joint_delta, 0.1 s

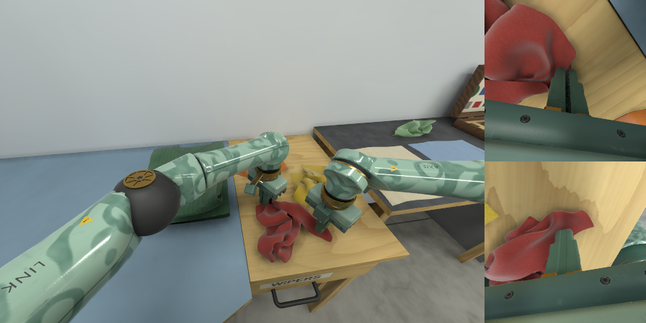R joints 94 62 -97 125 -130 98 98, 409 -263 846, -1 0 -100, -90 -44 1, 0. L joints 92 -21 -96 39 117 -98 33, 529 -136 833, 0 -1 -100, 84 54 -1, 3. Torso joints 254. Base. Head -9 40. Camera 186 -13 1298, 76 -12 -64, -15 -99 0

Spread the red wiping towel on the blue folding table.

R505502502500504505490500 L496498499494497504495503
